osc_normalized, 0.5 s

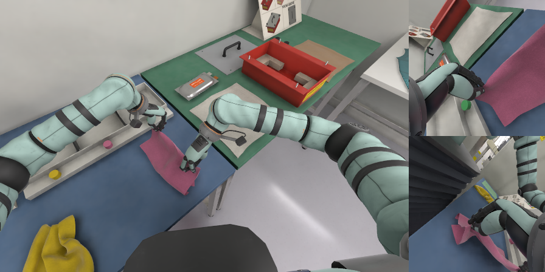R 346 -3 77, -12 16 -98, -56 80 20, 0, tips 10 39 102, 21 42 105, 5 50 104. L 508 109 78, -12 16 -98, -56 81 20, 0, tips 14 -36 103, 20 -46 105, 5 -44 104. Base. Camera 115 -8 577, 57 -7 -82, -11 -99 1

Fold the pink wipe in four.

[0.202, -0.290, -0.250, 0.180, 0.130, 0.004, 1.00, 0.000, 0.000, 0.000, 0.000, 0.000, 0.000, 0.000, 0.000, 0.000, 0.201, -0.290, -0.251, 0.188, 0.127, -0.002, 1.00, 0.000, 0.000, 0.000, 0.000, 0.000, 0.000, 0.000, 0.000, 0.000, 0.000, 0.000, 0.000]
